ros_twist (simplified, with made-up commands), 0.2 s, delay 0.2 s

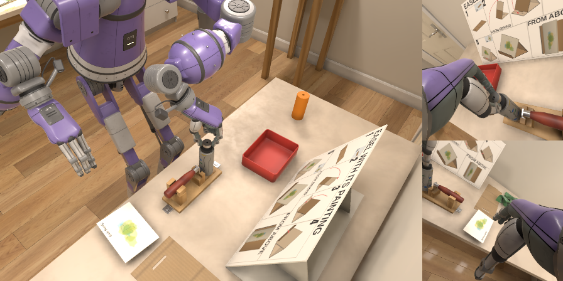R 317 -365 208, 0 0 -100, 100 0 0, 96, tips 15 -12 123, 21 106 124, 4 106 125, -13 107 122. L 476 -86 147, 1 -1 -100, -73 -69 0, 10, tips 15 -30 124, 16 -64 125, 7 -45 62, -10 -43 56. Base. Camera 887 -520 803, -46 50 -74, 72 69 2

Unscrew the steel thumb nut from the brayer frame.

right_twist: {linear: {x: 0.000, y: 0.000, z: 0.000}, angular: {x: 0.00, y: 0.00, z: 0.00}}
right_gripper: {position: 0.096}
right_thumb: {thumb_x: 0.000, thumb_y: 0.000, thumb_z: 0.000}
right_index: {index_x: 0.000, index_y: 0.000, index_z: 0.000}
right_middle: {middle_x: 0.000, middle_y: 0.000, middle_z: 0.000}
right_ring: {ring_x: 0.000, ring_y: 0.000, ring_z: 0.000}
left_twist: {linear: {x: 0.000, y: 0.000, z: -0.002}, angular: {x: -0.03, y: 0.01, z: 1.42}}
left_gripper: {position: 0.000}
left_thumb: {thumb_x: -0.008, thumb_y: 0.038, thumb_z: 0.011}
left_index: {index_x: -0.011, index_y: -0.041, index_z: 0.013}
left_middle: {middle_x: 0.000, middle_y: 0.000, middle_z: 0.000}
left_ring: {ring_x: 0.000, ring_y: 0.000, ring_z: 0.000}
cmd_vel: {linear: {x: 0.000, y: 0.000}, angular: {z: 0.00}}
